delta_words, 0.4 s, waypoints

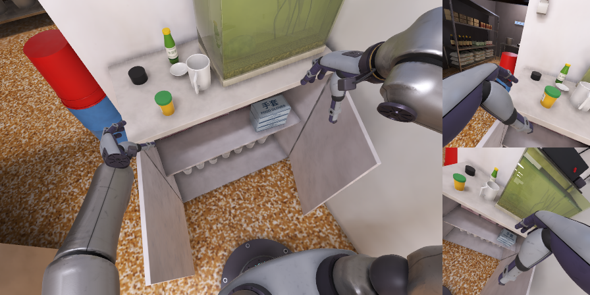R 224 414 360, 0 100 0, -26 0 96, 106, tips 16 -12 136, 28 115 137, 5 116 138, -18 116 134. L -282 561 353, 29 64 71, 85 16 -50, 100, tips 17 7 137, 28 -109 138, 5 -110 138, -17 -110 134. Camera 1623, -3 88 48, 100 4 0

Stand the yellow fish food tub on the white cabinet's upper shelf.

R right 0 tipaway 0 L right 36 down 33 away 110 tipaway 10 ccw 23 tipright 13 close 1t500500500i500500500r500501500
